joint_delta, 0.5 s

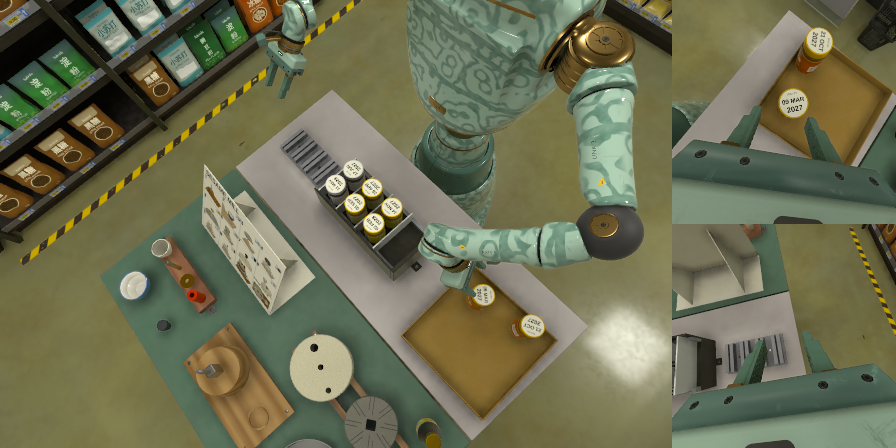R joints 34 86 -60 132 44 -58 -96, 410 -366 217, 64 1 -77, 1 -100 0, 50. L joints 92 50 -121 102 112 -108 25, 380 375 157, -23 45 -86, 90 43 -2, 61. Torso joints 430. Base. Camera 656 395 1173, -11 -33 -94, -76 64 -13

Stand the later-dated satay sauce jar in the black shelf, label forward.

R500500500500500499501500 L460634478553262520303500 B500500500
